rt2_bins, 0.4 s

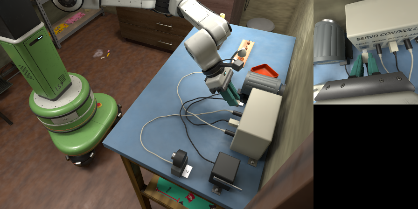R 989 -64 60, 63 -5 -78, -8 -100 0, 18. Base. Camera 983 -599 621, -31 57 -76, 91 41 -6

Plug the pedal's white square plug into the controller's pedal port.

0 135 128 128 128 128 128 254 128 128 128
